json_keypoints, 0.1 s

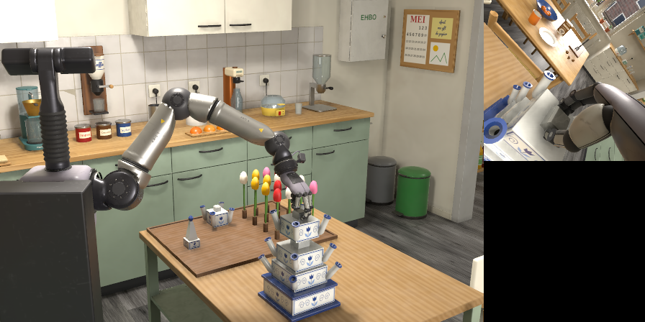R 56 -640 267, 0 0 -100, -87 -50 0, 24, tips 13 18 104, 20 55 105, 6 55 105, -9 36 47. Base. Camera -1342 -463 833, 96 -1 -28, -2 -100 -1
{"arm": {"points": [56.4, -639.8, 387.2, 75.8, -629.2, 267.2, 37.1, -651.3, 267.2], "thumb": [12.9, 17.7, 104.3], "index": [19.6, 54.7, 105.4], "middle": [6.1, 54.9, 105.2], "ring": [-8.5, 36.0, 46.6]}, "base": [0.0, 0.0, 0.000]}

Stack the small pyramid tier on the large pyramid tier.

{"arm": {"points": [54.5, -640.2, 379.3, 67.8, -633.9, 259.3, 42.2, -648.4, 259.3], "thumb": [14.9, 40.2, 97.6], "index": [18.2, 43.6, 102.3], "middle": [5.2, 43.7, 100.7], "ring": [-8.5, 35.6, 47.0]}}
